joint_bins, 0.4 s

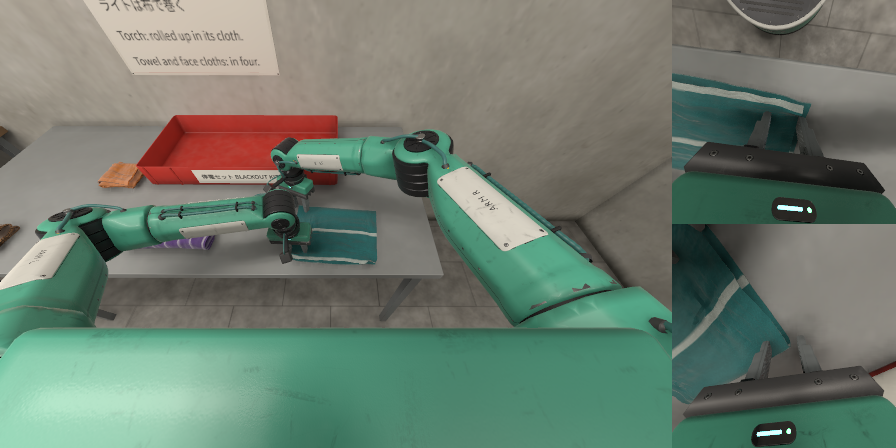R joints 82 -10 -110 51 -82 76 -90, 629 124 15, -8 -6 -100, 49 87 -9, 38. L joints 61 39 -87 118 60 -84 75, 460 120 16, 6 -5 -100, 7 100 -5, 38. Torso joints 646. Base. Head 0 55. Camera 128 2 626, 57 0 -82, 0 -100 0

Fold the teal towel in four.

127 128 128 127 128 128 127 88 127 128 128 127 127 129 127 88 128 128 128 128 128 128
